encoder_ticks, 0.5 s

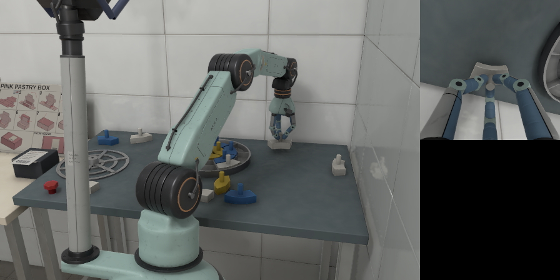R joints 21 38 56 4 75 -100, 575 -220 67, 0 0 -100, 20 98 0, 10, tips 0 -12 147, 11 7 147, -12 7 146. Torso joints 153. Base. Camera -802 -294 600, 90 23 -37, 23 -97 -2
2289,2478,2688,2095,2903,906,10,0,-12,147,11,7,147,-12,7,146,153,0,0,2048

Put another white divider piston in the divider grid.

2253,2411,2771,2091,2888,1186,0,0,1,140,-5,-3,137,3,-2,137,153,0,0,2048
